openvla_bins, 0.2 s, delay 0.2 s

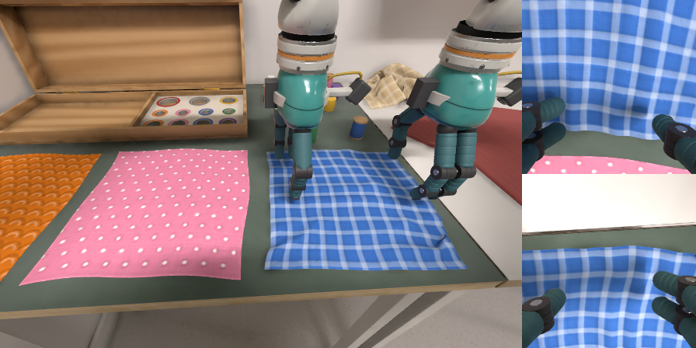R 223 -8 339, 1 74 67, 5 67 -74, 71, tips 0 -45 146, 12 44 147, -12 43 146. L 45 -9 345, -1 74 67, 6 67 -74, 71, tips 0 45 146, 12 -44 146, -12 -44 147. Base. Head -3 42. Camera 264, 0 -74 -67

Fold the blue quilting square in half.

128 133 128 128 128 128 145 128 128 128 128 128 128 128 128 128 129 134 128 128 128 128 145 128 128 128 128 128 128 128 128 128 128 128 128 128 128
